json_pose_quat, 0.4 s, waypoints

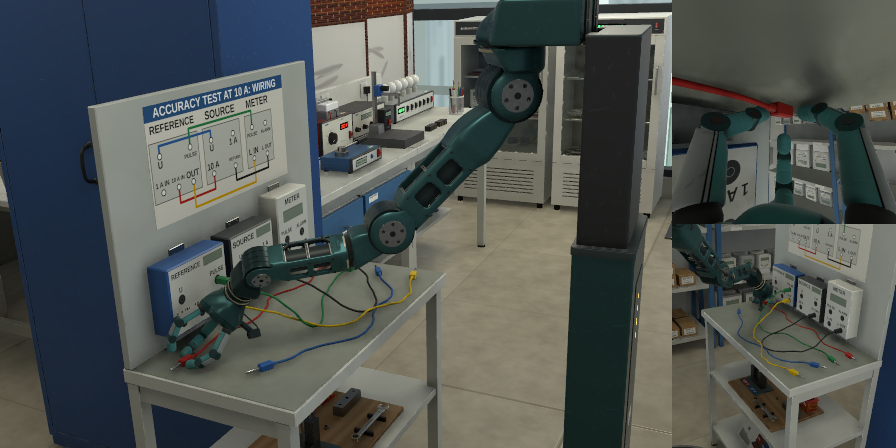R 645 337 825, 50 58 -64, -45 81 38, 38, tips 0 -27 152, 24 14 152, -23 13 152. Base. Camera -275 1485 1535, 42 -86 -30, -90 -43 -5
{"arm": {"position": [0.645, 0.337, 0.825], "rotation": [0.324, -0.153, 0.894, 0.269], "gripper": 0.038, "thumb": [0.000, -0.027, 0.152], "index": [0.024, 0.014, 0.152], "middle": [-0.023, 0.013, 0.152]}, "base": [0.000, 0.000, 0.000]}

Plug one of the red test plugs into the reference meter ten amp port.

{"arm": {"position": [0.633, 0.327, 0.823], "rotation": [0.294, -0.257, 0.868, 0.307], "gripper": 0.009, "thumb": [0.000, -0.012, 0.146], "index": [0.004, 0.003, 0.144], "middle": [-0.004, 0.002, 0.143]}}
